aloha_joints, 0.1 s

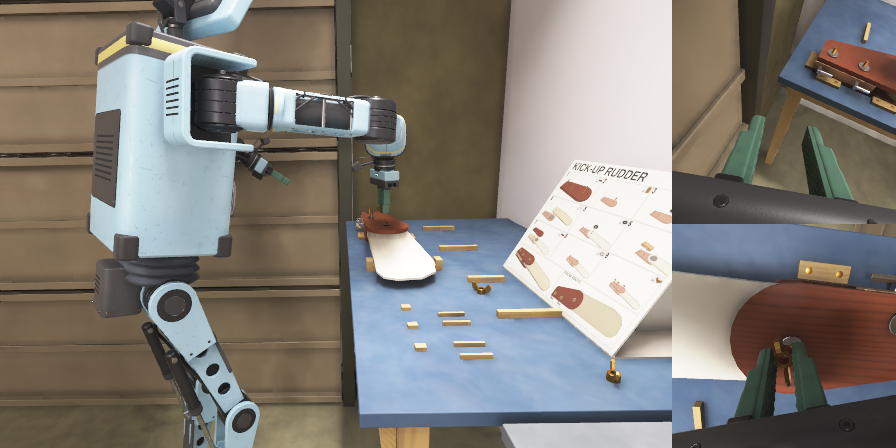R joints 94 24 -95 69 -93 81 -114, 562 -165 103, 0 1 -100, 35 94 1, 16. L joints 20 43 -18 134 -147 66 21, 451 215 168, 75 -35 -57, -42 -91 0, 35. Torso joints 506. Base. Camera -352 -1041 348, 62 75 -23, 77 -64 -2
[0.357, 0.759, -0.316, 2.343, -2.570, 1.150, 0.362, 0.32, 1.637, 0.425, -1.652, 1.209, -1.615, 1.407, -1.992, 0.14, 0.506, 0.000, 0.000, 0.000]

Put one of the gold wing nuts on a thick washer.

[0.356, 0.759, -0.316, 2.343, -2.569, 1.148, 0.361, 0.32, 1.637, 0.346, -1.653, 1.146, -1.621, 1.405, -2.140, 0.00, 0.506, 0.000, 0.000, 0.000]
